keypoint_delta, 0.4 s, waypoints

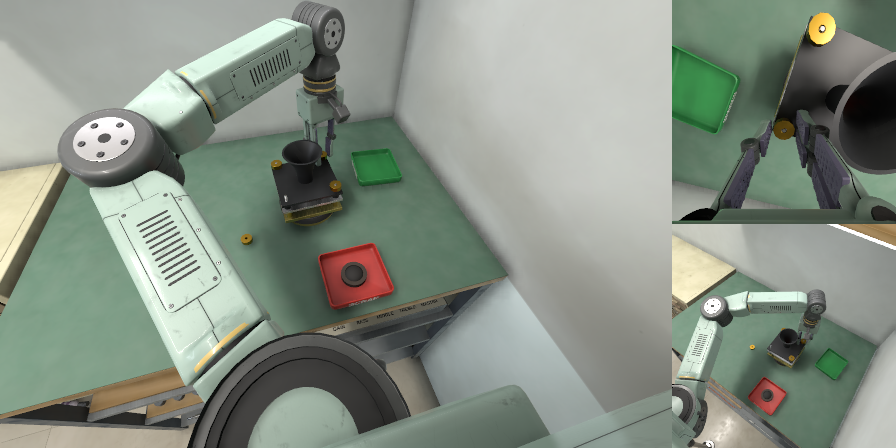R -34 403 535, -2 100 -3, -81 -3 -59, 31. Base. Head -15 52. Camera 520, 0 79 62, 100 0 0

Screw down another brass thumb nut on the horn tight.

R501500503459501516538500475 B500500500
